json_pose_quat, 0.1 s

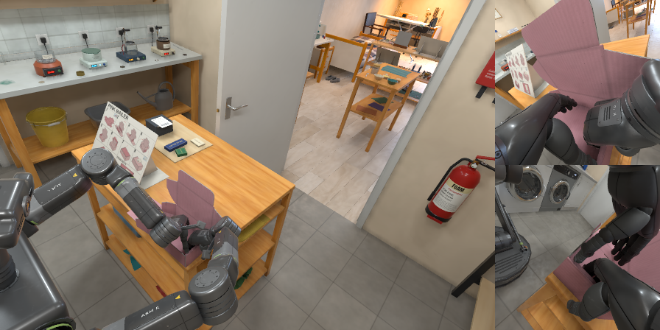R 518 -69 869, 0 0 -100, -29 96 0, 30, tips 14 24 125, 21 70 125, 4 69 125, -12 69 122, -27 72 109. L 505 -16 941, 22 -7 -97, -60 -79 -8, 96, tips 16 13 122, 21 -105 124, 4 -106 125, -13 -107 122, -28 -104 102. Base. Camera 98 -566 1807, 63 49 -60, 67 -73 11
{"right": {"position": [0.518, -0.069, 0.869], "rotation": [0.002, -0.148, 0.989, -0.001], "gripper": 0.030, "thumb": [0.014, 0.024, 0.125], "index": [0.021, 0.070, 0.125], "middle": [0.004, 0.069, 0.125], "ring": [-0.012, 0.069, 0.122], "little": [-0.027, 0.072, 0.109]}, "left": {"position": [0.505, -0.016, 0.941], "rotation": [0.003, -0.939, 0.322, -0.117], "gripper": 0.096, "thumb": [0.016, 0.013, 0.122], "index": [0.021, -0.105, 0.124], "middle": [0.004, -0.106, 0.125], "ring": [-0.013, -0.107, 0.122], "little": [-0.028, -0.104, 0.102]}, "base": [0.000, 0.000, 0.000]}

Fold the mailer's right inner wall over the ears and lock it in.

{"right": {"position": [0.519, -0.069, 0.869], "rotation": [0.001, -0.148, 0.989, -0.001], "thumb": [0.015, 0.025, 0.125], "index": [0.022, 0.070, 0.125], "ring": [-0.012, 0.069, 0.121]}, "left": {"position": [0.505, -0.015, 0.945], "rotation": [0.025, -0.938, 0.324, -0.118], "thumb": [0.014, 0.008, 0.123], "ring": [-0.013, -0.107, 0.121]}}
